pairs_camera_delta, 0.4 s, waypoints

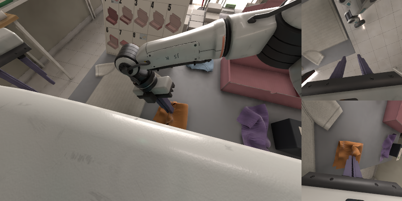R 79 38 448, 51 54 67, 80 -2 -60, 2. L -388 -51 390, 0 47 88, -52 75 -40, 46. Base. Head 15 62. Camera 1263, 0 -47 -88

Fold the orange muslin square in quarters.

R: position x=-11 y=+4 z=+15 rotation rx=-0.6 ry=+1.8 rz=-1.3 grip=-2 | L: position x=+0 y=+0 z=+0 rotation rx=+0.0 ry=+0.0 rz=+0.0 | base forward=+0 left=+0 turn_left=+0.0
